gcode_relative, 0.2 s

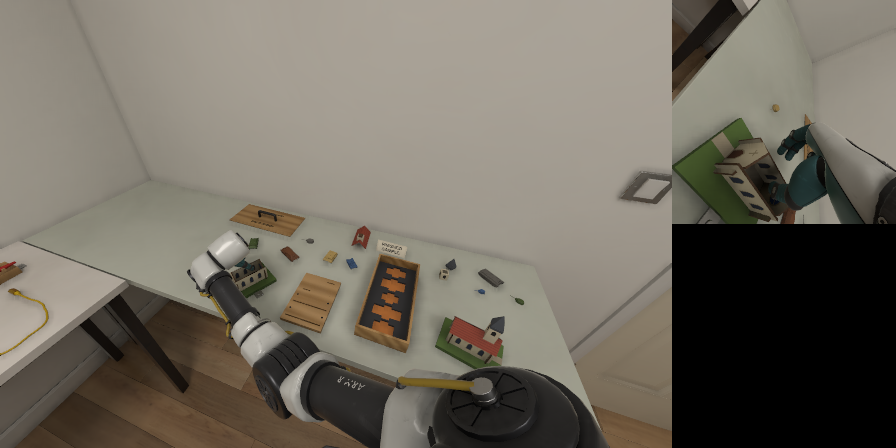R 691 -215 66, 10 -45 -89, 98 18 2, 39, tips 15 20 125, 24 74 126, 6 74 126, -10 41 66, -22 39 59. Base. Head -40 34. Camera 83 -59 649, 60 -53 -60, -64 -76 3

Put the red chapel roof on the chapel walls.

G91 G1 X-2.4 Y-8.5 Z28.8 A-0.2 B0.1 C0.5 S47.7
